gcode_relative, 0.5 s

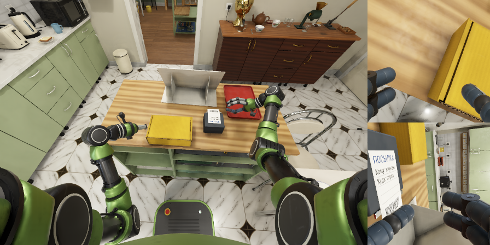R 644 -262 153, 2 99 -14, 0 14 99, 29, tips 0 -24 145, 12 22 146, -12 22 146. L 483 251 143, 52 -2 -85, 26 -95 18, 69, tips 0 44 145, 12 -43 146, -12 -42 146. Base. Head 0 54. Camera 105 7 745, 58 0 -81, 0 -100 0

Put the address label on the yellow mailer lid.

T1 G91 G1 X0.5 Y-3.3 Z-1.1 A0.3 B0.0 C0.0 S30.0
T2 G91 G1 X0.3 Y-3.3 Z0.7 A0.4 B0.0 C0.0 S69.3
M100 (base) 8.2 -78.8 3.8
